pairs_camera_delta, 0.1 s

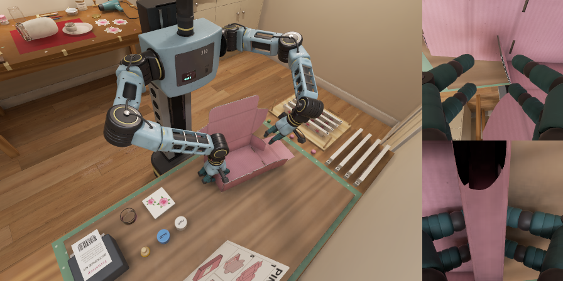R 9 158 879, -6 63 77, -89 31 -33, 3, tips 19 -10 106, 19 9 106, -19 9 106, -19 -10 106. L 268 -17 896, -31 43 85, -81 35 -47, 38, tips 18 28 131, 19 -27 131, -19 -27 131, -19 27 131. Base. Camera 782, 6 -63 -77

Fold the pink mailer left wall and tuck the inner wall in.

R: position x=+7 y=+32 z=-25 rotation rx=+0.4 ry=-5.8 rz=-7.0 grip=-3 thumb thumb_x=+0 thumb_y=+9 thumb_z=-8 index index_x=+0 index_y=-14 index_z=-13 middle middle_x=+0 middle_y=-15 middle_z=-15 ring ring_x=+0 ring_y=+16 ring_z=-16 | L: position x=+18 y=-5 z=+0 rotation rx=-11.3 ry=+9.7 rz=+11.5 grip=+32 thumb thumb_x=+0 thumb_y=+16 thumb_z=+0 index index_x=+0 index_y=-16 index_z=+0 middle middle_x=+0 middle_y=-16 middle_z=+0 ring ring_x=+0 ring_y=+16 ring_z=+0 | base forward=+0 left=+0 turn_left=+0.0
